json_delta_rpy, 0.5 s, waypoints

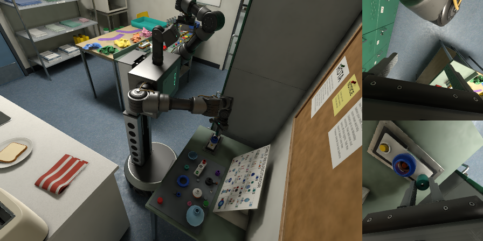R 505 96 820, 0 0 -100, -71 71 0, 29. L 75 380 1361, -6 14 -99, -99 -12 4, 110. Base. Camera 484 -893 1807, -19 69 -69, 93 35 9

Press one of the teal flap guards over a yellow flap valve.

{"right": {"position": {"x": 0.0, "y": 1.3, "z": -18.9}, "rotation": {"roll": 0.0, "pitch": -0.1, "yaw": -0.3}, "grip": 0.00}, "left": {"position": {"x": -0.5, "y": 0.2, "z": -0.4}, "rotation": {"roll": 0.0, "pitch": 0.0, "yaw": -0.5}}, "base": {"forward": -0.4, "left": 0.0, "turn_left": 0.0}}
